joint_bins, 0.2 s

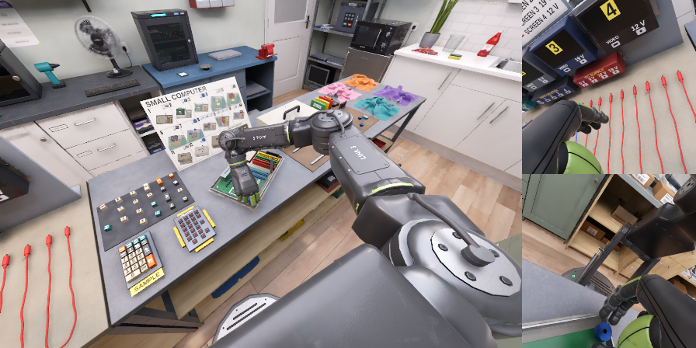R joints 84 29 -105 75 -63 96 46, 428 -173 37, 0 1 -100, -100 4 0, 28, tips 16 25 124, 24 68 125, 6 68 125, -10 41 63, -22 39 57. L joints -11 66 40 129 55 -104 48, 349 471 219, 0 0 -100, -82 -57 1, 96, tips 15 12 123, 21 -106 124, 4 -106 125, -13 -107 122, -28 -104 102. Torso joints 463. Base. Head -28 48. Camera 93 -35 571, 59 -32 -74, -47 -88 0

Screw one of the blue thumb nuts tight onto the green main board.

133 115 120 138 101 145 75 74 128 128 128 128 128 128 128 128 128 128 127 129 129 128 129 128 128 128 128 128 128 128 255 128 128 128 128 128 128 128 128 128 128 128 128 128 128 128 128 128 128 128 128 128
